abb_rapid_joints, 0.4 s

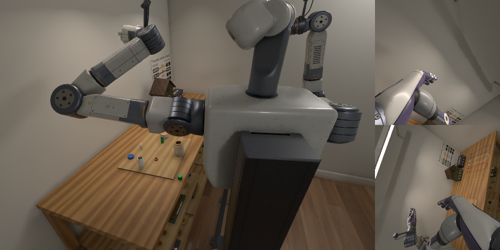R joints 75 17 -8 107 95 -90 115, 424 -43 687, -41 91 7, 81 40 -43, 96, tips 15 -12 123, 21 106 124, 4 106 125, -13 107 122, -28 104 102. L joints 24 94 29 138 40 -98 147, 404 442 681, 100 4 -1, 4 -100 -6, 96, tips 15 12 123, 21 -106 124, 4 -106 125, -13 -107 122, -28 -104 102. Torso joints 814. Base. Camera -425 141 711, 86 10 -50, 11 -99 -1
T_ROB_R: MoveAbsJ [75.2,17.3,-7.5,106.7,95.3,-89.8,114.7], vmax, fine, tool0;
T_ROB_R: g_MoveTo 96.0;
T_ROB_R: Set_thumb [14.9,-12.0,123.1];
T_ROB_R: Set_index [21.1,105.6,124.2];
T_ROB_R: Set_middle [3.9,106.3,125.3];
T_ROB_R: Set_ring [-12.6,106.7,121.6];
T_ROB_R: Set_little [-28.1,104.4,102.2];
T_ROB_L: MoveAbsJ [24.2,93.9,29.2,138.2,40.4,-98.3,147.2], vmax, fine, tool0;
T_ROB_L: g_MoveTo 96.0;
T_ROB_L: Set_thumb [15.0,12.0,123.1];
T_ROB_L: Set_index [21.1,-105.6,124.2];
T_ROB_L: Set_middle [4.0,-106.2,125.3];
T_ROB_L: Set_ring [-12.6,-106.9,121.5];
T_ROB_L: Set_little [-28.2,-104.4,102.2];
Set_torso [814.1];
Set_base [0.0,0.0,0.0];

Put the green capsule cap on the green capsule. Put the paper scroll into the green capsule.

T_ROB_R: MoveAbsJ [75.3,17.3,-7.6,106.7,95.2,-89.8,114.9], vmax, fine, tool0;
T_ROB_L: MoveAbsJ [24.2,93.7,29.2,138.1,40.3,-98.3,147.0], vmax, fine, tool0;
Set_base [30.7,-7.7,12.3];
